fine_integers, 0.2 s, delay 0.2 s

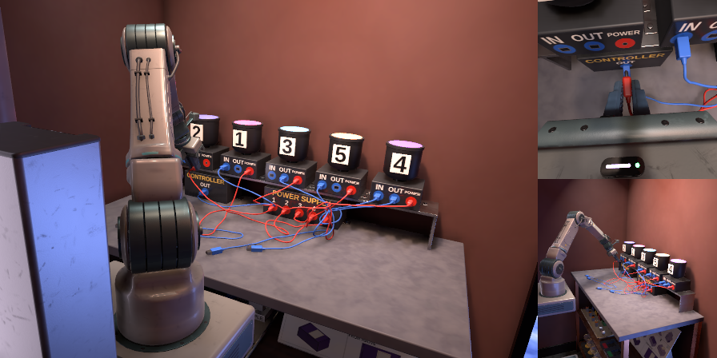R 641 334 143, 57 0 -82, -1 -100 0, 12. Base. Camera -385 -375 502, 88 37 -30, 41 -91 6
64140,33401,14307,29939,-110,9444,1170,0,0,0

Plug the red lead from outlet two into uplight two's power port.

67324,33507,14515,29915,-116,9502,0,16,0,-5
